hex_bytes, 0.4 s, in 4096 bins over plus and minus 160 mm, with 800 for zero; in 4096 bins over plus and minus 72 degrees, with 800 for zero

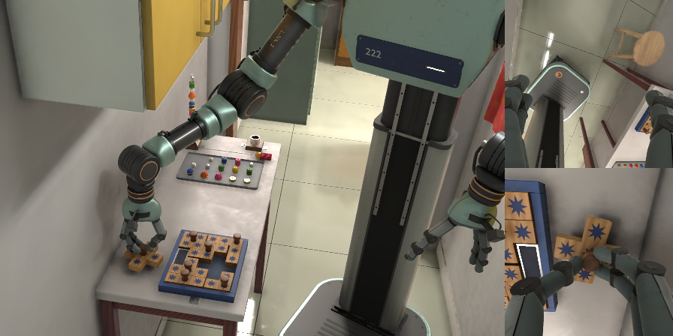R -208 900 1026, 0 100 0, -100 0 7, 10, tips 0 -14 145, 12 13 146, -12 13 146. L 418 704 806, -22 97 -4, -96 -22 -15, 126, tips 0 75 145, 12 -74 147, -12 -74 147. Base. Camera 961, 3 54 84, 100 -6 0

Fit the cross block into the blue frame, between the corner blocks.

8036E85DB7FE8007C9FFF8008337EC8007D87F28007D87F3800800800800800800000800800800800800800800800800800800800
